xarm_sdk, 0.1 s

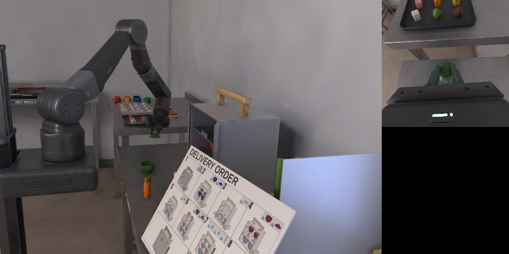R 468 489 852, -3 71 -70, 100 4 0, 28. Base. Camera 173 -1202 1306, 27 93 -24, 96 -27 3
arm.set_servo_cartesian([467.8, 489.0, 852.4, 179.7, -45.3, 92.6])
arm.set_gripper_position(213)
base.move(0.0, 0.0, 0.0)

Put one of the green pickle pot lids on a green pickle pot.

arm.set_servo_cartesian([449.2, 497.2, 864.4, 179.7, -45.2, 95.6])
arm.set_gripper_position(10)
base.move(0.0, 0.1, 0.0)
